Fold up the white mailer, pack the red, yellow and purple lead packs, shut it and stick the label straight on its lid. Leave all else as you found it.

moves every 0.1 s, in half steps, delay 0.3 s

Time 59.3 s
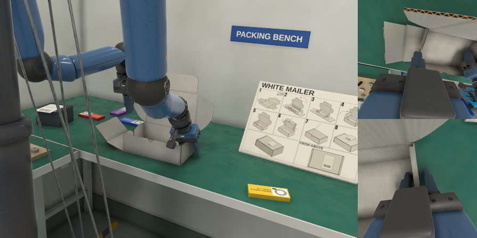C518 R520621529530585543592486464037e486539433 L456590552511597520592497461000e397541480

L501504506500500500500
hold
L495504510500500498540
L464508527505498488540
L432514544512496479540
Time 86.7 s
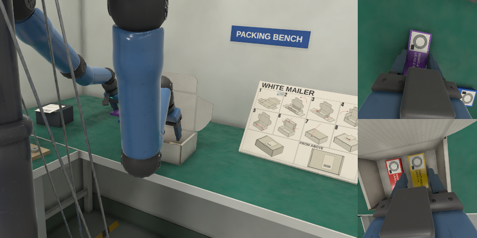C518 R499603531517589542592500462043e483585435 L433622647523587545589500454053e405550545

R565494473498468500500 L501464494
R562496475498464500500 L492468477
R558500479496464500500 L482476456
R554504485496466500500 L478486430
R549506490498466500500 L480490410500498502500
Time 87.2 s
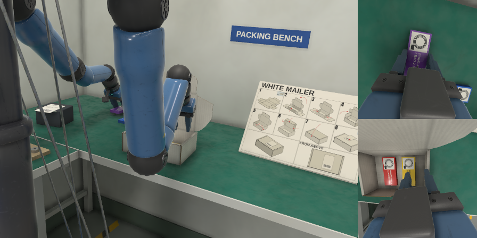C518 R513598526507590544599500484037e489585434 L433616646523586545589501454053e404555541

R545510496498464498500 L485488398
R542514500498464498500 L491482395
R540518501498464500500 L497480393
R538518501498464500500 L499480396
R536516501498466498500 L501480396500498502500
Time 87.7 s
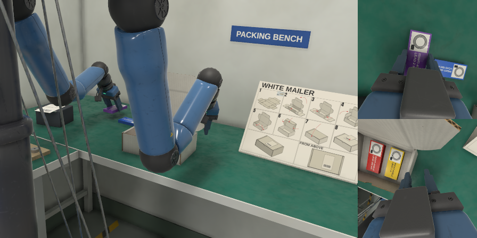C518 R527600524493591541598499519037e496583438 L428612624521587545589502455053e400575517

R534514503498466498500 L505480396
R534514503498464500500 L511480395
R534514501498464498500 L513480395
R532514499500464498500 L517480397498498500500
R530514499500464498500 L521482397
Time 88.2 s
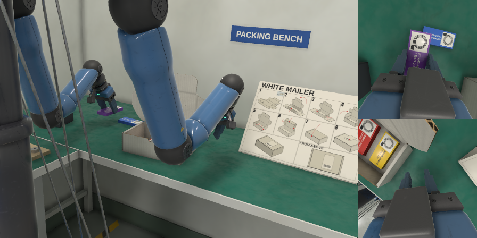C518 R537605524479591535586500551037e505578445 L429606595520586546590503456053e397585494

R530514499498466498500 L529482398
R530514501498466498500 L535484399
R528514500498464498500 L542484403500498500500
R526516498498464498500 L548486408
R520516498498470500500 L558488413498498500500
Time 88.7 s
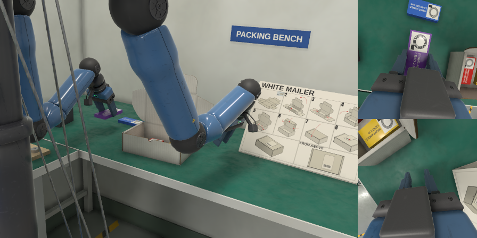C518 R546609524470592525563500577037e514573451 L435600566519587546590503457053e392587474

R512514499498478500500 L567490417
R506508501500488498500 L579494426498500498500
R502502500500496498500 L588498437498500498500
L596500454498498498500
L605502469
